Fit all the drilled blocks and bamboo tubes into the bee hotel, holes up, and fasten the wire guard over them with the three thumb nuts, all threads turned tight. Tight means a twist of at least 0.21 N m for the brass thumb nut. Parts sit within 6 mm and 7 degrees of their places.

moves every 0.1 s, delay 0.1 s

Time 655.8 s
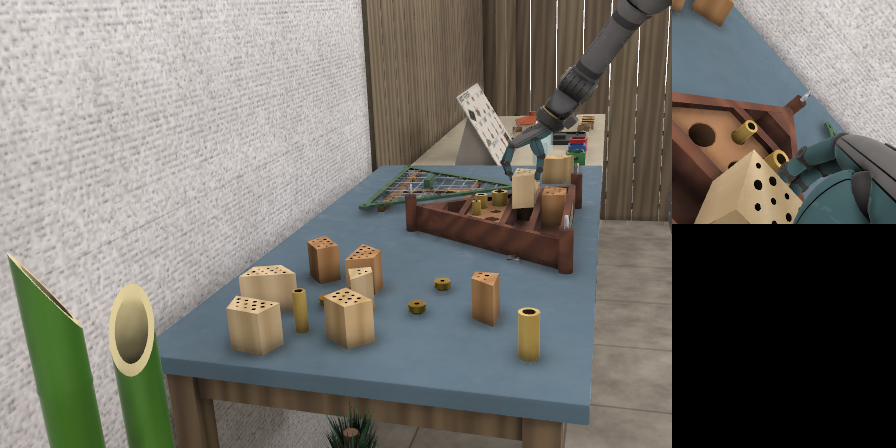C517 R597589625500600500406500533037t513513604i520563605m505563605e654490570

R500508500
R500508500
R499507500
R500507500
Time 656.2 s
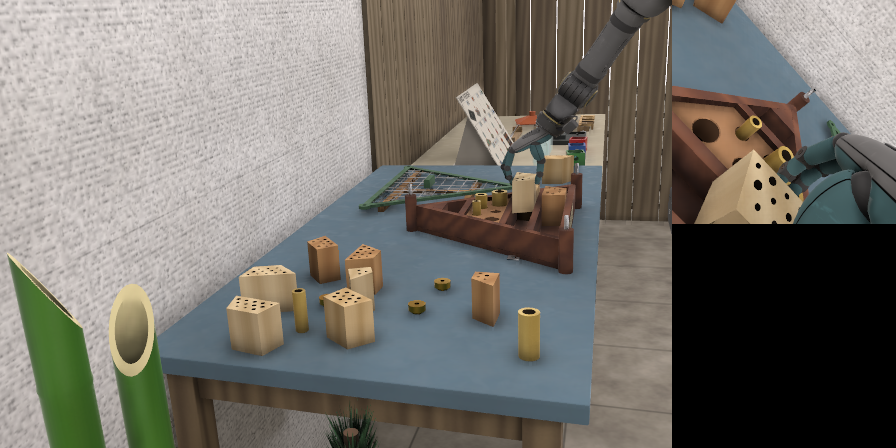C517 R597592625500600500406500533037t513513604i520563605m505563605e653491572

R500507501
R500507501
R500507500
R500507500
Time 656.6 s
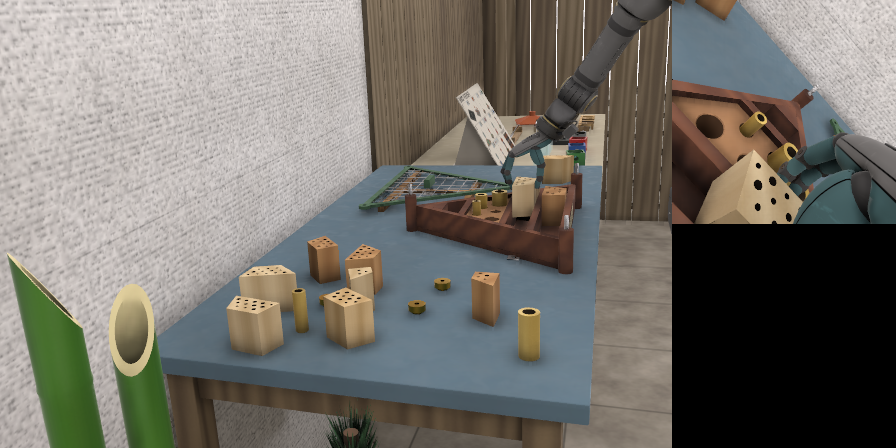C517 R597594625500600500406500533037t513513604i520563605m505563605e652492573

R500508500
R500508500
R499507500
R500507500
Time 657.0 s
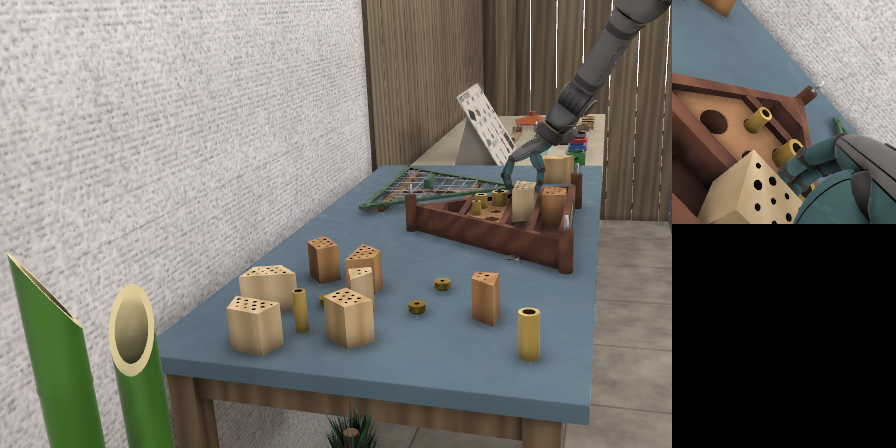C517 R597597625500600500406500533037t513513604i520563605m505563605e651493574

R500507500
R500508501
R500507501
R500507501
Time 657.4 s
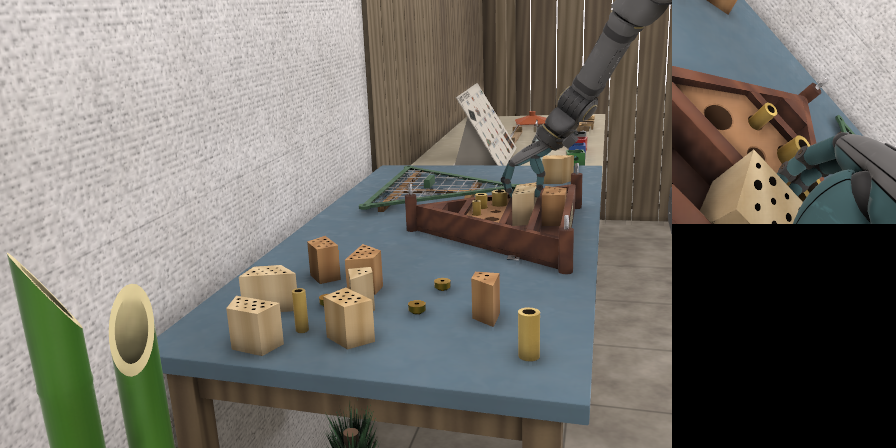C517 R597599625500600500406500533037t513513604i520563605m505563605e650494575

R500507500
R500507500
R500506500
hold
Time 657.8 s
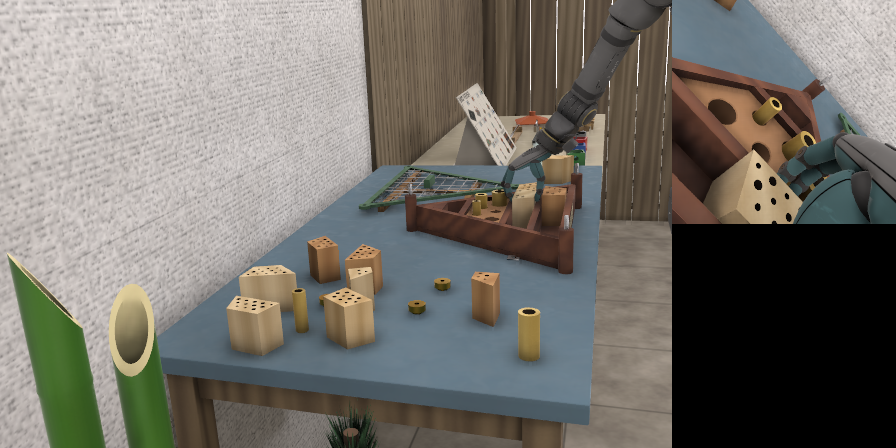C517 R597602625500600500406500533037t513513604i520563605m505563605e649495577

hold
hold
hold
R500500500t501511498i499494499m501495499
R500498500t500499500i500499500m500499500
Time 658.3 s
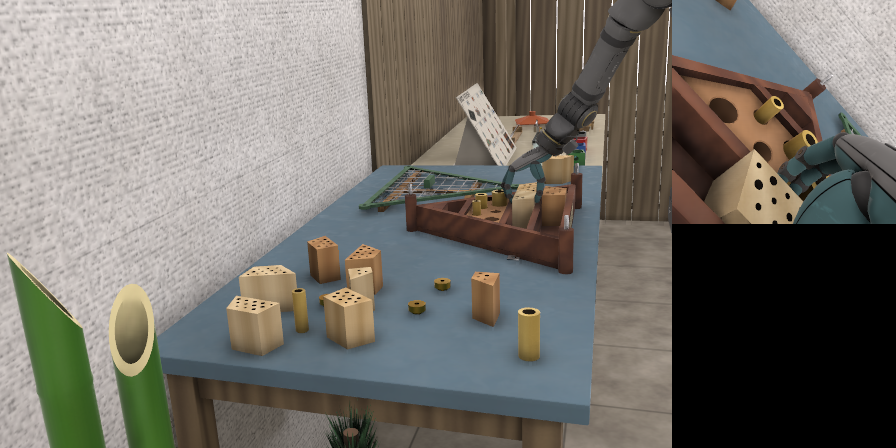C517 R597602625500600500406500533037t513513604i520563605m505563605e648495577

Ri500501500m500501500
R500495500t500499500i500502500m499502500
R500486500t500499500i500502500m500502500
R498476497
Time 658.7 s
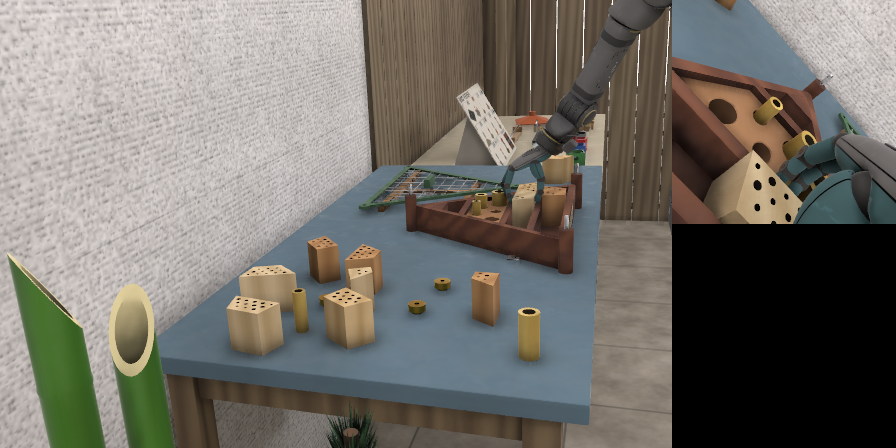C517 R597601625500600500406500533042t513511604i520566605m505566605e649494576

R488470482t500494500i500506500m500506500
R476471463t500495500m500505500
R465478445500501500500t500497500
R459487434m500502500
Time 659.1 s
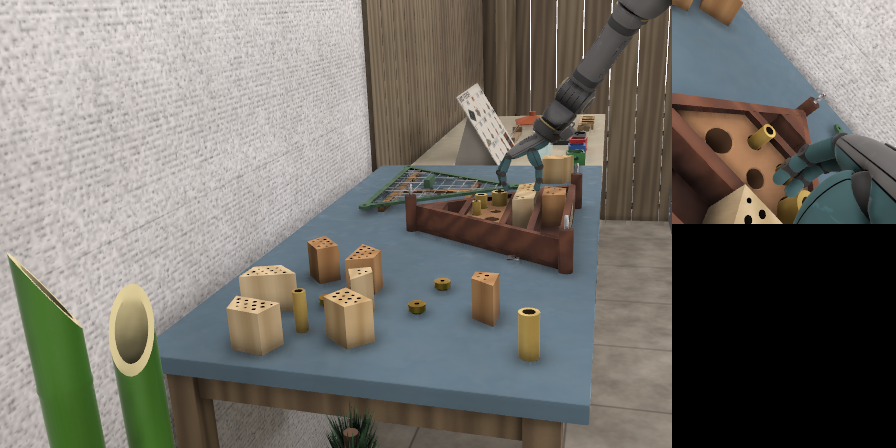C517 R593593619500600500406500534051t513507604i520571605m505570605e652491571

R457494428
R458498426500501500500
R462499428
R466500431e488501466
